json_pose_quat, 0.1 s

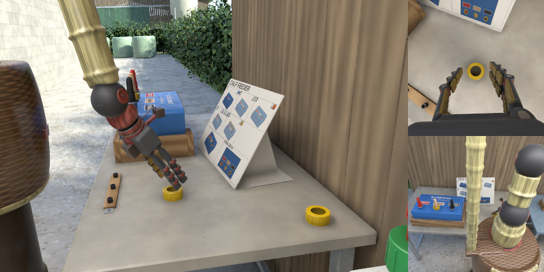R 504 -100 829, 47 24 -85, 45 -89 -1, 72. Camera 381 -933 1197, 25 92 -29, 96 -27 -4
{"arm": {"position": [0.504, -0.100, 0.829], "rotation": [0.066, -0.936, -0.221, -0.265], "gripper": 0.072}}

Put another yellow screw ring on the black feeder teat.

{"arm": {"position": [0.506, -0.098, 0.806]}}
